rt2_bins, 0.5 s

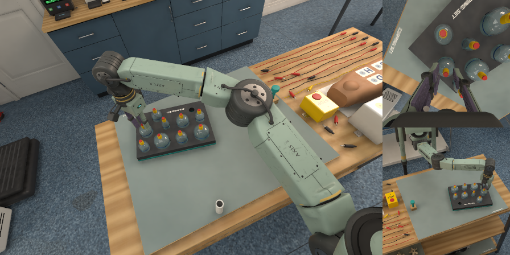R 736 388 98, 0 0 -100, -71 -71 0, 31. Base. Camera 296 252 624, 57 -5 -82, -25 -96 -11

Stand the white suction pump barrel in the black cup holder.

0 91 108 169 128 128 128 173 128 128 128
